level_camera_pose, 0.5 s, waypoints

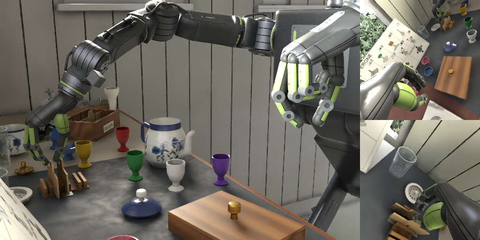R -275 283 817, 0 100 0, -89 0 -45, 9, tips 15 35 124, 23 58 125, 6 59 125, -10 40 66, -21 39 60. L 168 131 533, 0 100 0, 100 0 -5, 13, tips 15 -33 125, 24 -60 125, 6 -61 126, -10 -40 66, -21 -39 60. Base. Camera 363, 0 25 97, 100 1 0
R431571454500600500411500455009t500500500i500500500m500500500r500500500l500500500 L542533383500600500600500495013t500500500i500500500m500500500r500500500l500500500 B500500500

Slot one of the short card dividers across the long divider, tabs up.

R431573454500600500411500455003t500505500i500496500m500496500r500501500l500500501
